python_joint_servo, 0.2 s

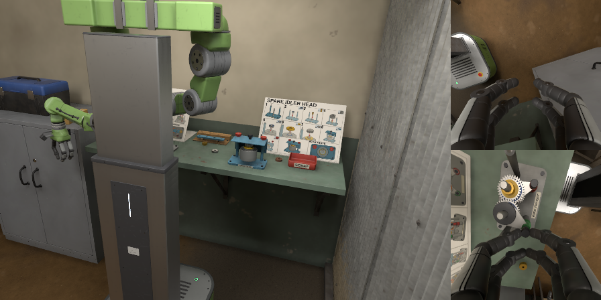R joints -58 19 44 47 124 143 -11, 357 246 126, 0 0 -100, -98 -21 0, 10, tips 18 -13 146, 18 13 146, -18 5 143, -18 -6 143. L joints 80 -17 48 69 136 125 -54, 146 572 -12, 0 0 -100, 34 94 0, 24, tips 19 20 146, 18 -20 147, -18 -20 147, -18 19 147. Torso joints 741. Base. Camera -989 -559 626, 89 25 -37, 28 -96 4
right.servo_j([-1.012, 0.339, 0.764, 0.829, 2.158, 2.501, -0.184])
right.gripper.move(0.010)
right.move_thumb(0.018, -0.013, 0.146)
right.move_index(0.018, 0.013, 0.146)
right.move_middle(-0.018, 0.005, 0.143)
right.move_ring(-0.018, -0.006, 0.143)
left.servo_j([1.400, -0.288, 0.839, 1.200, 2.381, 2.177, -0.943])
left.gripper.move(0.024)
left.move_thumb(0.019, 0.020, 0.146)
left.move_index(0.018, -0.020, 0.147)
left.move_middle(-0.018, -0.020, 0.147)
left.move_ring(-0.018, 0.019, 0.147)
torso.move(0.741)
base.move(0.000, 0.000, 0.000)

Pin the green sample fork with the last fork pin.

right.servo_j([-1.012, 0.338, 0.761, 0.831, 2.160, 2.498, -0.182])
right.gripper.move(0.000)
right.move_thumb(0.018, -0.003, 0.142)
right.move_index(0.020, -0.003, 0.139)
right.move_middle(-0.018, -0.003, 0.139)
right.move_ring(-0.018, 0.002, 0.139)
left.gripper.move(0.023)
left.move_thumb(0.018, 0.020, 0.147)
left.move_index(0.018, -0.020, 0.146)
left.move_ring(-0.018, 0.020, 0.147)
